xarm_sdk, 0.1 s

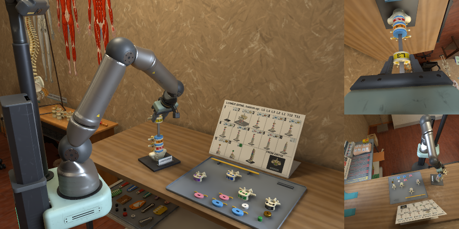R 485 189 237, -4 61 -79, -100 -7 0, 44. Base. Camera -198 -1058 754, 49 81 -33, 85 -52 -1
arm.set_servo_cartesian([484.6, 188.8, 236.7, 180.0, 38.0, -86.0])
arm.set_gripper_position(343)
base.move(0.0, 0.0, 0.0)

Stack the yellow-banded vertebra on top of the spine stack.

arm.set_servo_cartesian([484.5, 188.8, 194.8, 180.1, 37.9, -86.0])
arm.set_gripper_position(282)
base.move(0.1, -0.1, 0.0)
